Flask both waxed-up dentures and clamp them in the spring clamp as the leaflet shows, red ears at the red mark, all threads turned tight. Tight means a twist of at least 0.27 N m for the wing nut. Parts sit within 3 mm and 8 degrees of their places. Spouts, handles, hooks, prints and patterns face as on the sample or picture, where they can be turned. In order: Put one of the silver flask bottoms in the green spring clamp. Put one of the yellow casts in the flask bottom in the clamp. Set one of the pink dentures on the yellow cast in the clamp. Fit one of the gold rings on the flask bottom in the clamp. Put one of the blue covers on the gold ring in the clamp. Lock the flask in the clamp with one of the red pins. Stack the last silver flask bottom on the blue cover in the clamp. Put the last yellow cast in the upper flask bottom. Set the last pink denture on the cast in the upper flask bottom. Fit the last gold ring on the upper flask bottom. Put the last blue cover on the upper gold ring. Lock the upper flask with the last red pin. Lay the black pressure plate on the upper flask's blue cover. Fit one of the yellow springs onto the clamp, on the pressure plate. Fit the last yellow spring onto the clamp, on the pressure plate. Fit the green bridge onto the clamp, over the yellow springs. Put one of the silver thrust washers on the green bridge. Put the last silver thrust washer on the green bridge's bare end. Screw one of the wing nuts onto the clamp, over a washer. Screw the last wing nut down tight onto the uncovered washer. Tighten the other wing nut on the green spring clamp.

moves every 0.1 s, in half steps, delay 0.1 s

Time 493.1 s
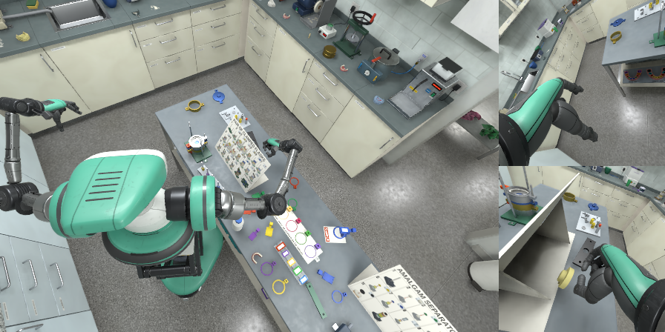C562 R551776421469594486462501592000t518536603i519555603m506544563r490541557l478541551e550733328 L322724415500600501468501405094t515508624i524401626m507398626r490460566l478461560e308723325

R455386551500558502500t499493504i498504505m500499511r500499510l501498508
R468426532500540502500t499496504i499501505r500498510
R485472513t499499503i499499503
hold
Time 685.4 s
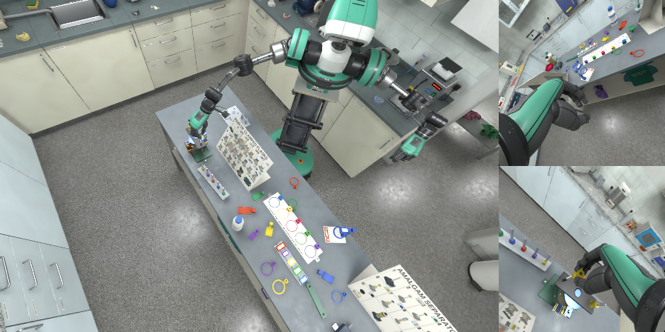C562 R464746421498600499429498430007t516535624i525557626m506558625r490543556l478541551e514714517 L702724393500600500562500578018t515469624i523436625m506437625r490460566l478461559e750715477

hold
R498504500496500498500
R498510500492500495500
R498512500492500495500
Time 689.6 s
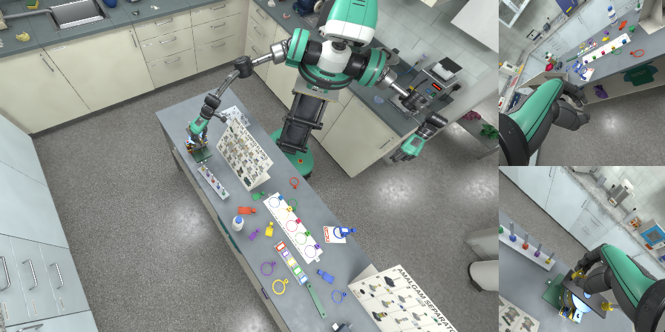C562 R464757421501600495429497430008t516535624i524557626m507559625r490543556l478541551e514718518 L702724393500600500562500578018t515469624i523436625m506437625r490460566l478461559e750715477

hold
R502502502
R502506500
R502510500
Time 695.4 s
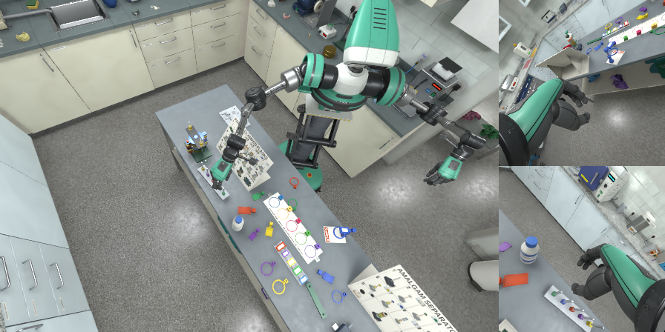C562 R501745348502600495442497419038t515520624i524573626m507574626r490540566l478539560e535715449 L740724362500600500548500588018t515469624i523436625m506437625r490460566l478461559e774715453

B535521522
B531519520
B527516517
B522513514
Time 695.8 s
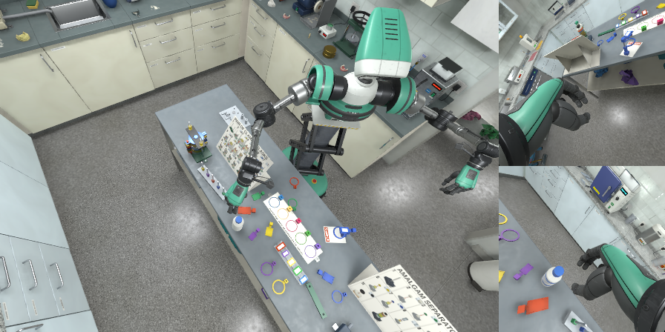C562 R516745327502600496447497415038t515520624i524573626m507574626r490540566l479539560e542715433 L754724354500600500543500590018t515469624i523436625m506437625r490460566l478461559e781715447

B517509510
B511506507
hold
B503501502
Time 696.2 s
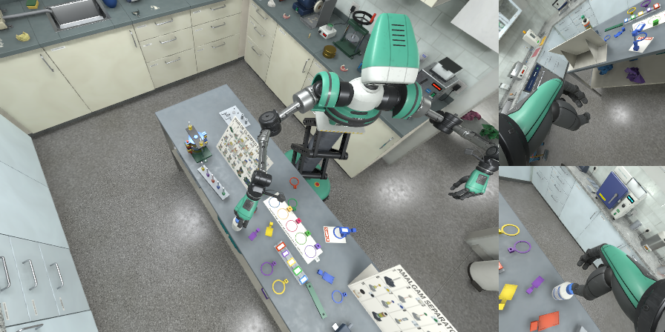C562 R525745314502600496450497414038t515520624i524573626m507574626r490540566l479539560e548715421 L762724349500600500540500592018t515469624i523436625m506437625r490460566l478461559e787715444

B507501503
B513503507
B519505511
B524507514
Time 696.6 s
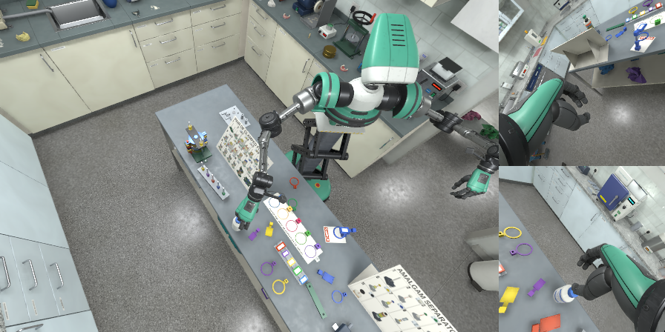C562 R526745312502600495450497413038t515520624i524573626m507574626r490540566l479539560e549715417 L763723350500600499539501592018t515469624i523436625m506437625r490460566l478461559e787715442

B529508516
B533509518
B536510520
B539511522
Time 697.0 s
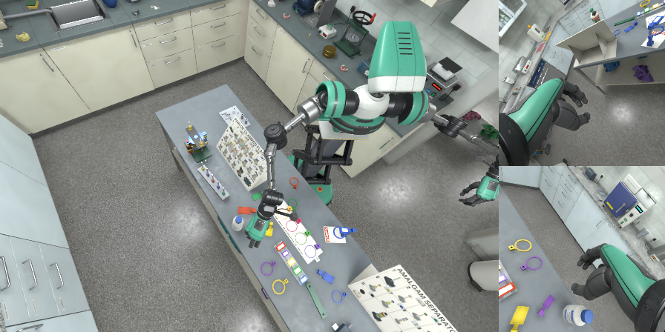C562 R539745291502600495455497411038t515520624i524573626m507574626r490540566l479539560e556715395 L773724341500600500534500594018t515469624i523436625m506437625r490460566l478461559e793715435

B541511523
B542511524
B543512524
B543512524
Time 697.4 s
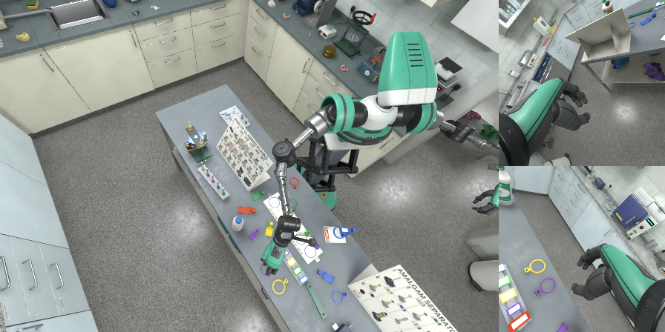C562 R556745266503600496461497408038t515520624i524573626m507574626r490540566l479539560e566715371 L786724331500600500527500596018t515469624i523436625m506437625r490460566l478461559e800715427

B542512523
B540511523
B538511522
B535510520
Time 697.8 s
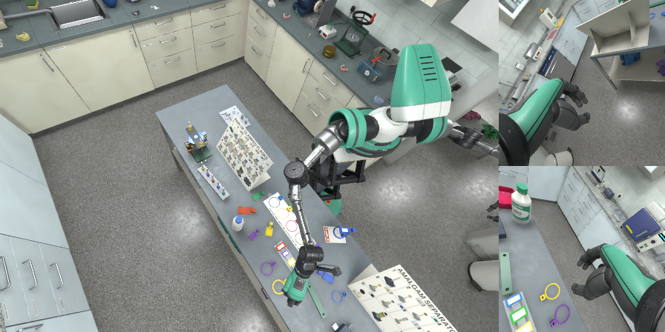C562 R575745242503600496467497406038t515520624i524573626m507574626r490540566l479539560e578715348 L800724323500600500521500598018t515469624i523436625m506437625r490460566l478461559e807715419

B532508517
B527507515
B522506513
B517505510
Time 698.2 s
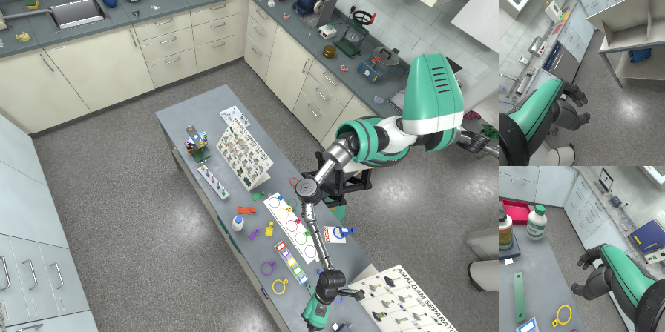C562 R590745225503600496472497404038t515520624i524573626m507574626r490540566l479539560e587715333 L811724317500600500516500599018t515469624i523436625m506437625r490460566l478461559e812715414

B512503506
B506501503
hold
hold
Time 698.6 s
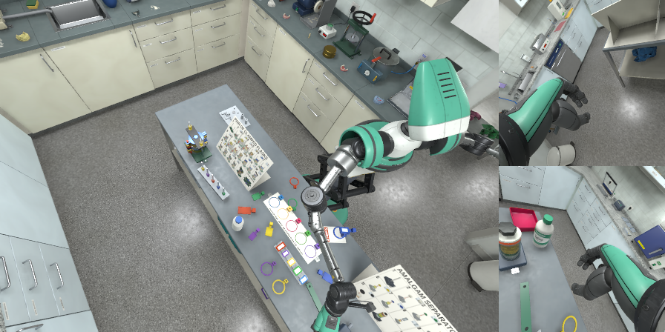C562 R595745220503600496474497404038t515520624i524573626m507574626r490540566l479539560e589715329 L814724315500600500514500599018t515469624i523436625m506437625r490460566l478461559e814715412

hold
hold
hold
hold
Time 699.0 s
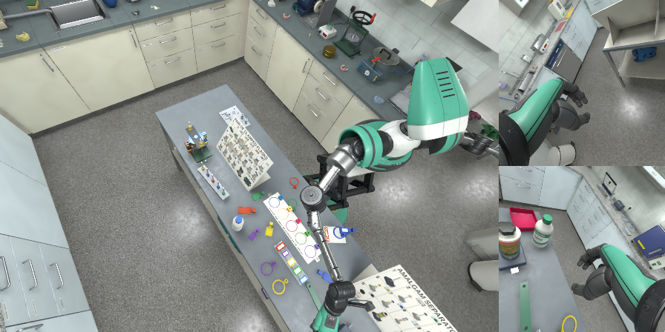C562 R594745221503600496474497404038t515520624i524573626m507574626r490540566l479539560e589715329 L814724316500600500515500599018t515469624i523436625m506437625r490460566l478461559e814715413

hold
hold
R507516508500510500500
R519536515502524500500
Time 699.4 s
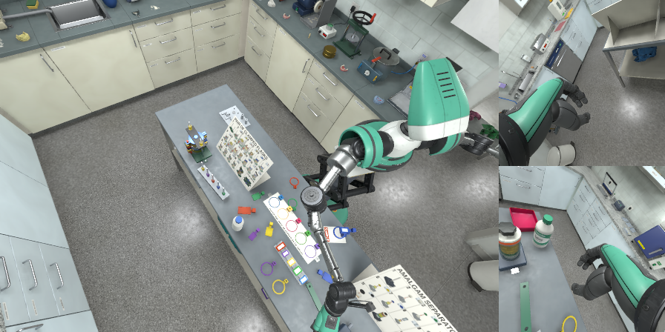C562 R594745220503600496474497404038t515520624i524573626m507574626r490540566l479539560e589715329 L814724316500600500515500599018t515469624i523436625m506437625r490460566l478461559e814715413

R532566526504542500500
R542588537504556500500
R549606543504566500500
R551610545506572500500
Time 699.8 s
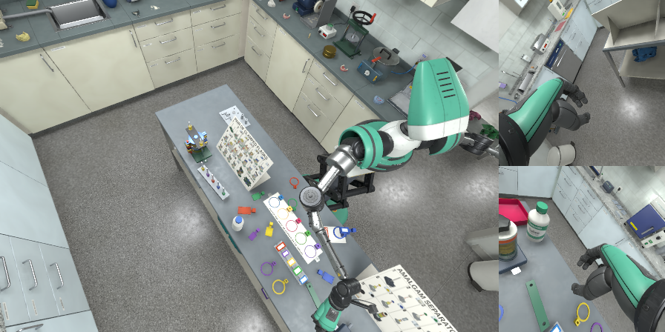C562 R600757226502600497449499414038t515520624i524574626m507574626r490540566l479539560e589720331 L814724316500600500514500599018t515469624i523436625m506437625r490460566l478461559e814715413

R551612543506570500500
R546610539506564502500
R534598528504546502500
R521582517502528500500e537524492
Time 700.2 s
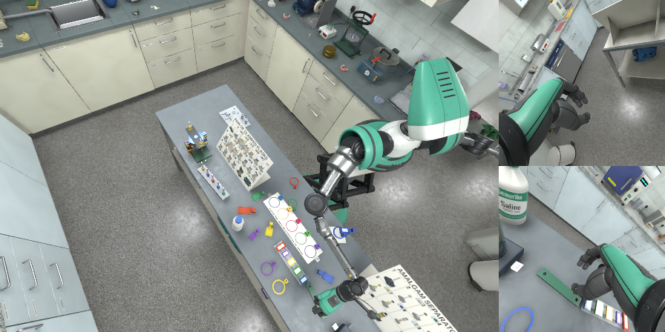C562 R611783236500600500412500452038t515520624i524574626m507574626r490540566l479539560e602732328 L814724316500600500514500599018t515469624i523436625m506437625r490460566l478461559e814715413

R507560508
R500538502
R498518500
R500504500500500500500
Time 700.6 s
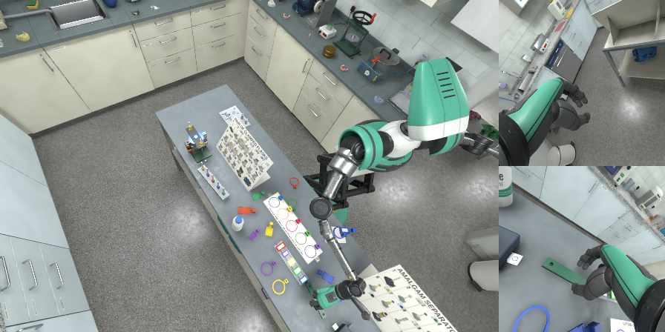C562 R612794237500600500409500459038t515520624i524574626m507574626r490540566l479539560e605734327 L814724316500600500515500599018t515469624i523436625m506437625r490460566l478461559e814715412

hold
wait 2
R500516500
R500530500
R500536500
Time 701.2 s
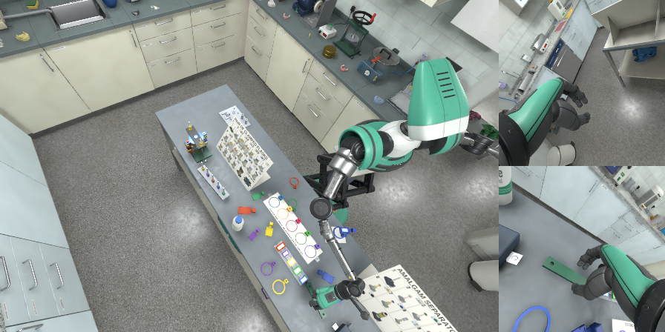C562 R613796237500600500409500459038t515520624i524574626m507574626r490540566l479539560e606735327 L814724316500600500514500599018t515469624i523436625m506437625r490460566l478461559e814715412

R500528500
R500516502
R500506502
hold
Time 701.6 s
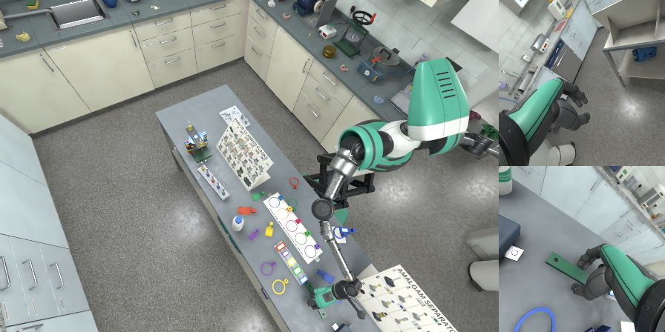C562 R613801237500600500409500459038t515520624i524573626m507573625r490540566l479539560e607736327 L814724316500600500515500599018t515469624i523436625m506437625r490460566l478461559e814715412

R500502500
Rt500504500i500496500m500497500
Rt500506500i500494500m500495500
Rt500506500i500493500m500495500
Rt500505500i500493500m500495500
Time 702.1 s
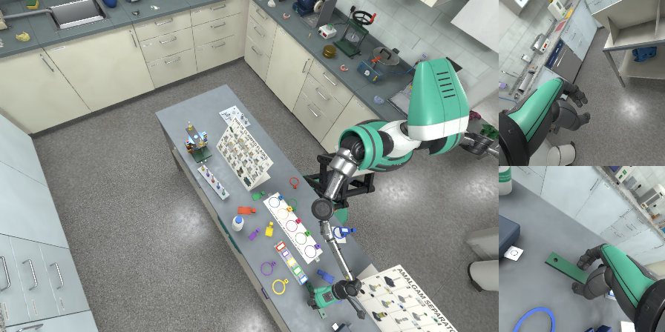C562 R612801237500600500409500459031t515524625i524570626m507570625r490540566l479539560e607736327 L814724316500600500515500599018t515469624i523436625m506437625r490460566l478461559e814715412

Rt500504500i500493500m500495500
Rt500504500i500492499m500495500
Rt500501500i500496499m500499500
Rt501511497i499494498m499496498r500500499l500500499
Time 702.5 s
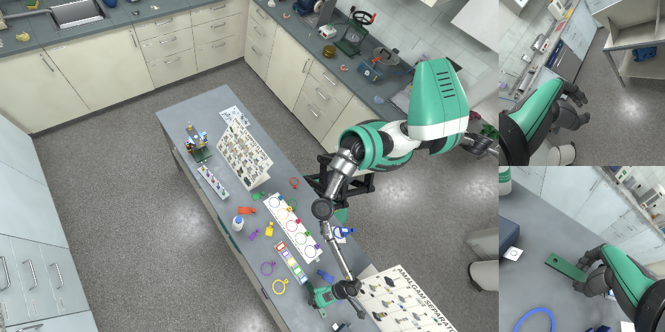C562 R612801237500600500409500459023t515527625i524565626m507566626r490540566l479539560e607736327 L814724316500600500515500599018t515469624i523436625m506437625r490460566l478461559e814715412

Rt502520494i498491497m499492496r500500497l501500497
Rt503526491i498487496m499489495
Rr500500497l501501497
Ri498486496m500489496r500500497l501500498
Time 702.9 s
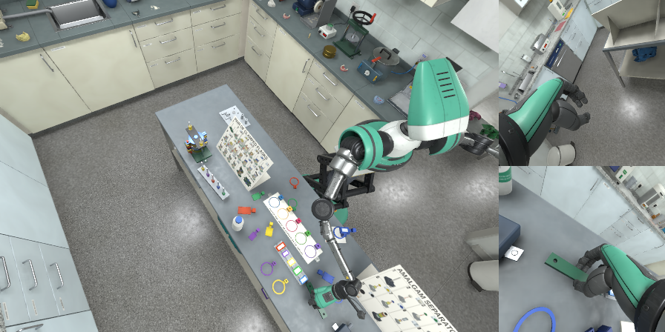C562 R613801237500600500409500459021t515529624i524565626m506565625r490540563l479539557e607736327 L814724316500600500514500599018t515469624i523436625m506437625r490460566l478461559e814715412

Rl500500498
Rr500500497l500500498
hold
R500500500r500501497l500501498
R500488500
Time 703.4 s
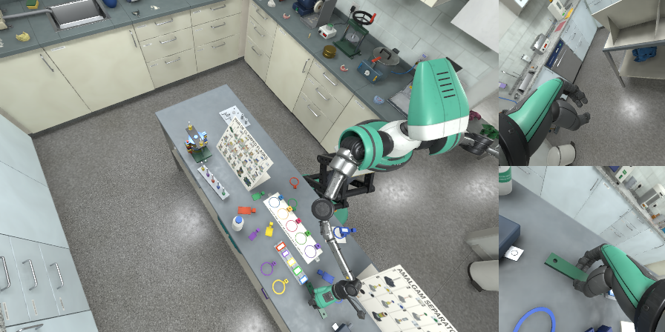C562 R613801237500600500409500459021t515529624i524564626m507565625r490540559l479540554e607736327 L814724316500600500515500599018t515469624i523436625m506437625r490460566l478461559e814715412

R500474500
R498452502500498500500r499501499l500501498
R493434508500494500500
R481416517500486500500
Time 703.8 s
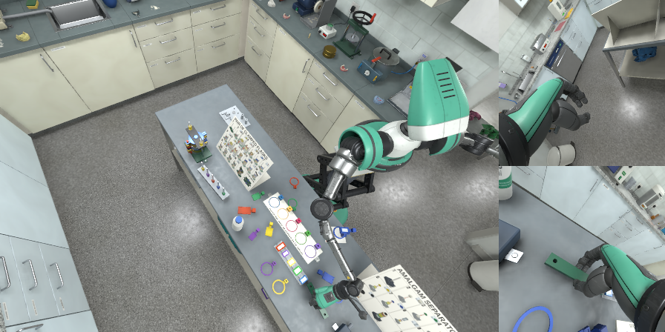C562 R613796237500600500409500459021t515529624i524564626m507565625r490541557l479541552e605735327 L814724315500600500515500599018t515469624i523436625m506437625r490460566l478461559e814715412

R470406528500476500500r500501499
R460398537500466500500e407450546
R451396547502460500500
R447392549502456500500
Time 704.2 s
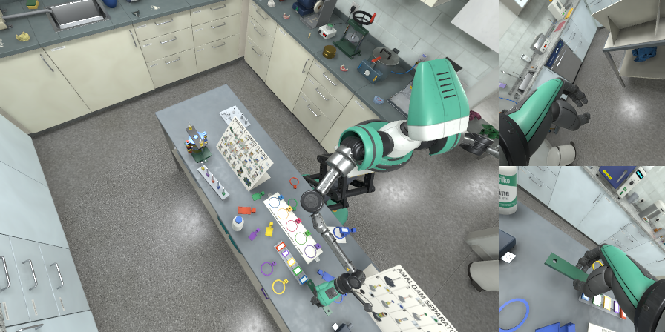C562 R606775243500600500419500442021t515529624i524564626m507565625r490542556l478542551e585725337 L814724315500600500515500599018t515469624i523436625m506437625r490460566l478461559e814715413

R447394551500454500500
R449396549500456500500
R451402545500460498500
R460414537500466498500
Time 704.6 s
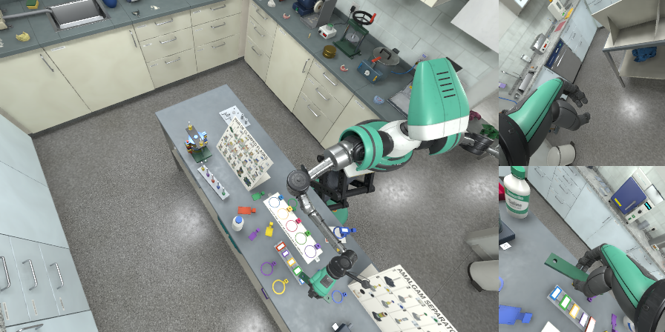C562 R596757252499600500437499422021t515529624i524564626m507565625r490542556l478542551e572712348 L814724316500600500515500599018t515469624i523436625m506437625r490460566l478461559e814715413

R468430530500472500500
R479452521500480500500
R485468513502486500500
R492484507
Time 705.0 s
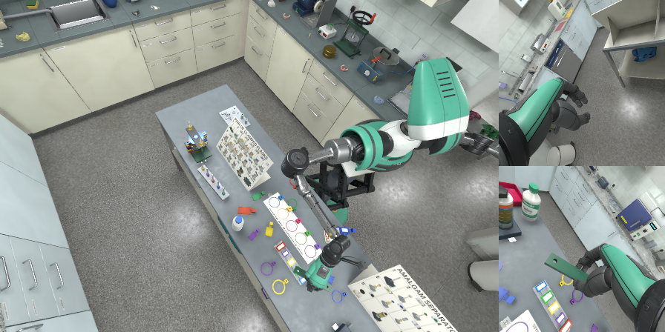C562 R589742259500600500456500410021t515529624i524564626m507565625r490542556l478542551e566692361 L814724316500600500514500599018t515469624i523436625m506437625r490460566l478461559e814715413

hold
hold
hold
B498499499
B492496495
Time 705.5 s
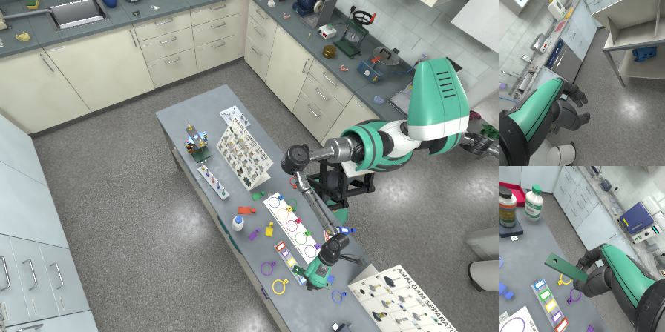C562 R588741259500600501457500410021t515529624i524564626m507565625r490542556l478542551e566691361 L814724316500600500515500599018t515469624i523436625m506437625r490460566l478461559e814715413

B483491489
R496498506498500498500 B474487483
B465483477
B458479473
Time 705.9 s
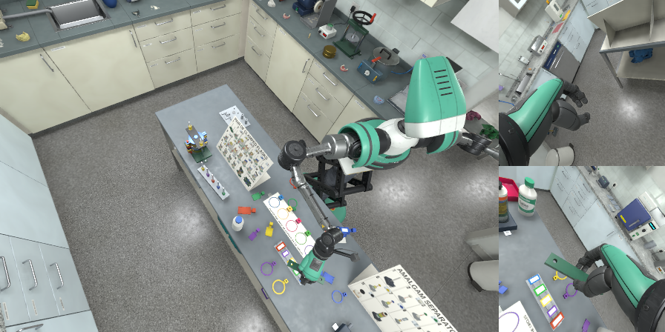C562 R581741266499600501455500411021t515529624i524564626m507565625r490542556l478542551e560691370 L808725316500600500517500599018t515469624i523436625m506437625r490460566l478461559e809715414

B453476470
B450475468
R500498500 B449475466
B448475466
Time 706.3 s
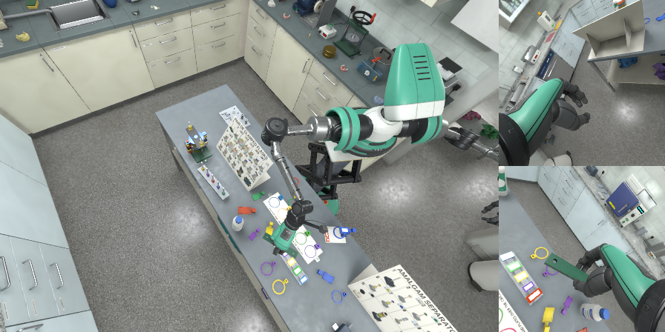C562 R551741296500600500446500416021t515529624i524564626m507565625r490542556l478542551e540691405 L782724324500600500527500596018t515469624i523436625m506437625r490460566l478461559e793715421

B450476467
B453477469
B459480473
B465483477
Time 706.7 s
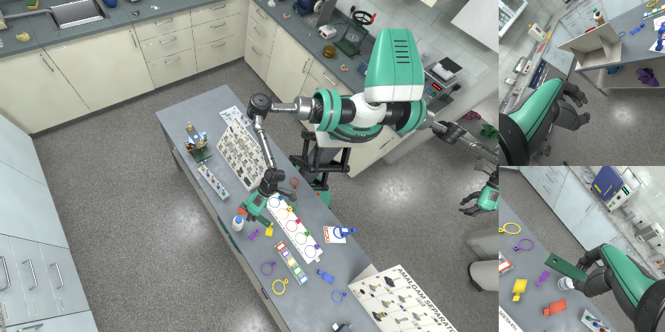C562 R530741324500600500440500420021t515529624i524564626m507565625r490542556l478542551e529691428 L762724332500600500535500594018t515469624i523436625m506437625r490460566l478461559e782715427

B473486482
B481490488
B491495494
B496497497
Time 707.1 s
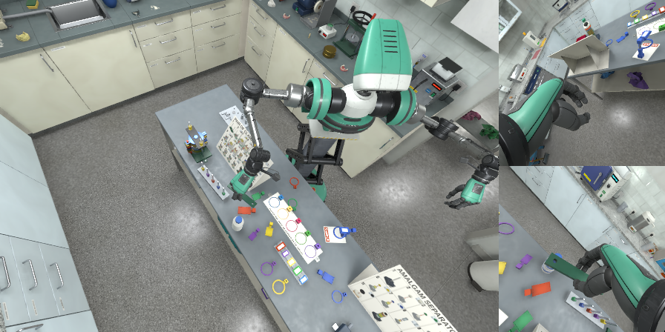C562 R516741344500600500435500424021t515529624i524564626m507565625r490542556l478542551e522691448 L749723339501600499540500592018t515469624i523436625m506437625r490460566l478461559e774715432

B494494495
B487489490
B481483485
B475478481
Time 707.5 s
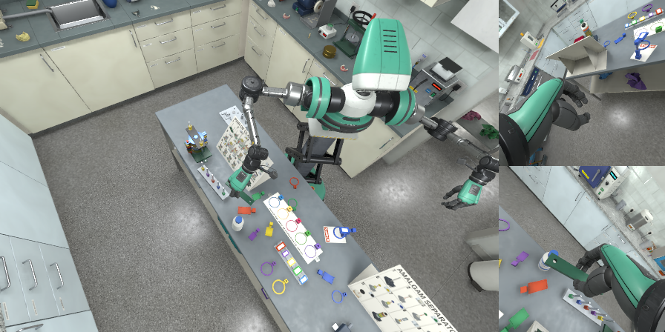C562 R514741346500600501434500425021t515529624i524564626m507565625r490542556l478542551e520691452 L747725338500600500541500591018t515469624i523436625m506437625r490460566l478461559e772715433

B470473478
B466470474
B464468472
B462467471
